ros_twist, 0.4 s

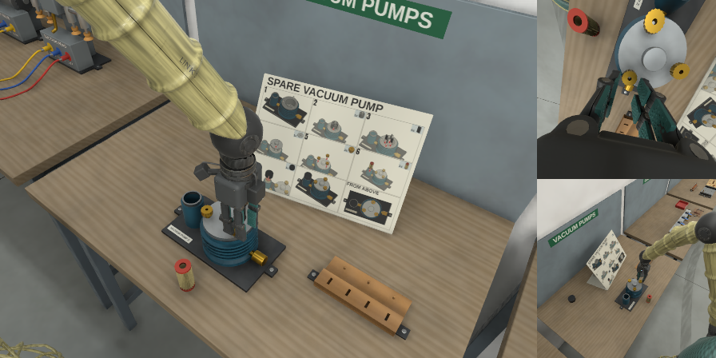R 614 -397 1030, -1 0 -100, 100 9 -1, 30. Base. Camera 237 -739 1653, 58 42 -70, 60 -80 2

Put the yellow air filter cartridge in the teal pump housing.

twist: {linear: {x: -0.079, y: 0.044, z: 0.031}, angular: {x: 0.00, y: 0.00, z: 0.65}}
gripper: {position: 0.052}
cmd_vel: {linear: {x: 0.000, y: 0.000}, angular: {z: 0.000}}
